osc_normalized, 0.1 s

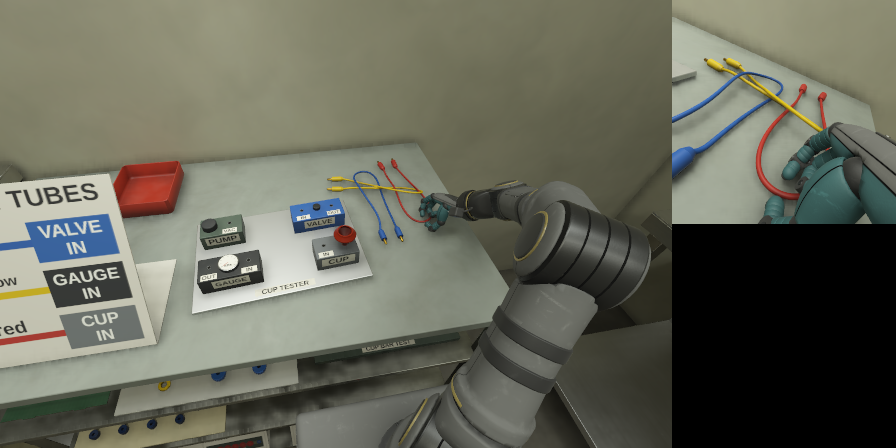R 520 -161 0, 5 44 -90, 100 2 7, 10, tips 14 24 90, 15 55 91, 5 37 62. Base. Head -10 46. Camera 19 144 558, 68 -12 -72, -17 -98 0

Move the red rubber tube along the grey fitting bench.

[0.000, 0.000, 0.000, 0.000, 0.000, 0.000, 0.86, 0.000, 0.000, 0.000, -0.005, -0.011, 0.000, 0.000, 0.000, 0.000, 0.000, 0.000, 0.000, 0.000, 0.000]
